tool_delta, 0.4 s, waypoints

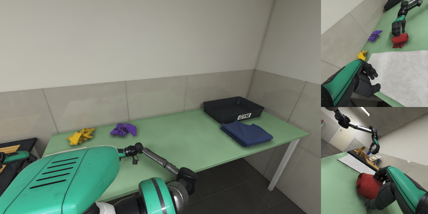R -323 733 666, -62 78 -12, -77 -63 -14, 67, tips 15 6 124, 21 87 125, 4 88 125, -13 88 122, -27 87 110. L -660 625 537, 3 100 8, -42 9 -90, 19, tips 15 -30 124, 21 -64 125, 4 -64 126, -13 -64 121, -28 -66 109. Base. Camera 774, 0 45 89, 100 -1 0

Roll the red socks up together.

R501503507502500500483t500508500i500491500m500492500r500492500l500499499 L500500500t500500500i500500500m500500500 B500500500
